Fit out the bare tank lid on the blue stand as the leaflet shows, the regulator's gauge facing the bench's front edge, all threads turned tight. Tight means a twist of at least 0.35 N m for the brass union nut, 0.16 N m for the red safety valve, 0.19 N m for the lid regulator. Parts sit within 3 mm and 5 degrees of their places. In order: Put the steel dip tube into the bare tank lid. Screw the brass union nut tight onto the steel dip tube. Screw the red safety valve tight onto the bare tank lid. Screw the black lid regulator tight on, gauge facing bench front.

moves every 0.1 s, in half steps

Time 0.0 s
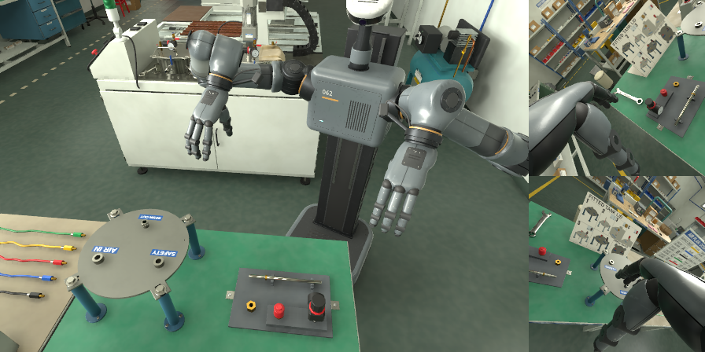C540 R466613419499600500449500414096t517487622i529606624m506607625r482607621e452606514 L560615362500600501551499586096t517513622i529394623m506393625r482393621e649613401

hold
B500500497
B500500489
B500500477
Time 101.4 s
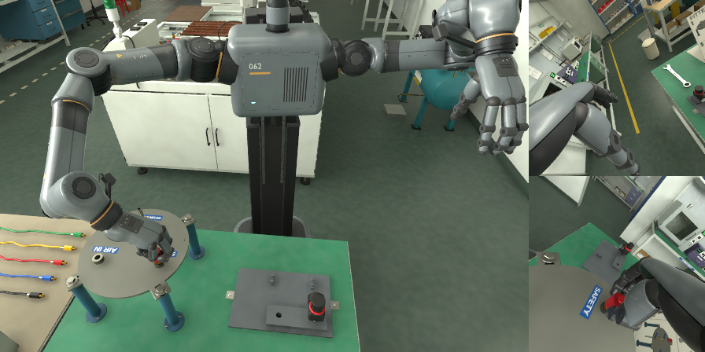C540 R434648360500600502597501476018t516529623i525563624m506564624r486543556e389572441 L597581378500600501496499600096t517513622i529394623m506393625r482393621e635576472

R500500500497596500500
R500500500497586500500e490458543
R500500500499574499500
R500500500499542499500e503474508 L499500499
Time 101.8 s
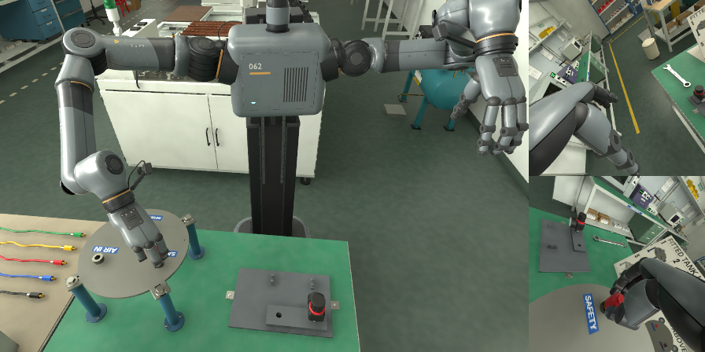C540 R434648360500600502561501421018t518529623i525563624m506563624r486543556e386564450 L597581378500600501496499600096t517513622i529394623m506393625r482393621e635576472

hold
Rt503522492i499487496m500489496 L499500499
Rt502518494i499490497m500491497
L501500501
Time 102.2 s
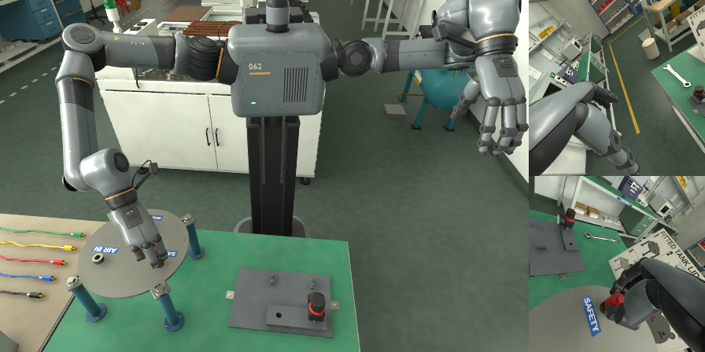C540 R434648360501600501557501418018t518529623i525564624m506564624r486543556e386563451 L597581378500600501496499600096t517513622i529394623m506393625r482393621e635575472

Rt502517495
Rt501508498i500495499m500496499
R500498500500498500500t501500500i500501500m500499500
Rt500499500m500501500
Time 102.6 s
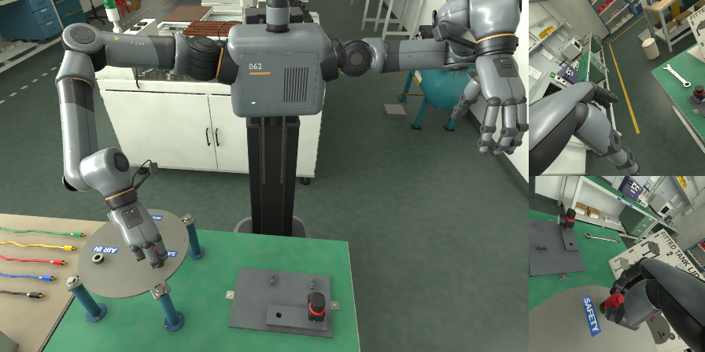C540 R434648360500600501558501418020t518528623i525564625m506564625r486543556e386563451 L597581378500600501496499600096t517513622i529394623m506393625r482393621e635576472

R499500501500496500500t500499500i500502500m500502500
R500500503500474500500t500499500i500502500m500502500
R499500501500442500500t500497500i500503500m500503500
R500500500500420500500t499493500i501507500m500508500r500498504
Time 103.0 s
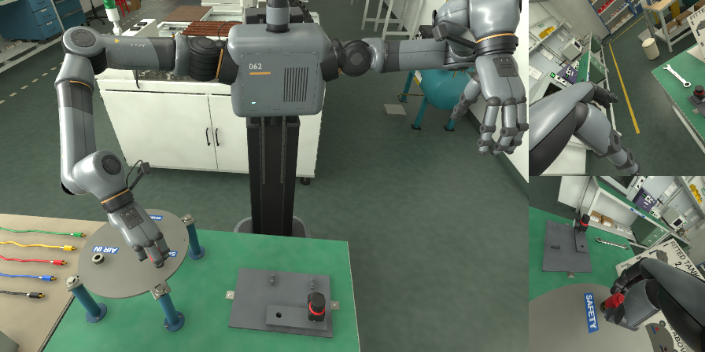C540 R434648360500600501574501433025t518526623i525567625m506567625r486543556e386565449 L597581378500600501496499600096t517513622i529394623m506393625r482393621e635576472

R499502499500408500500t499494500m500508499r500497506
R499502499500400500500m500505500r500498507
R499500499500396500500m500501500r500499506
R499500499500394500500r500500504
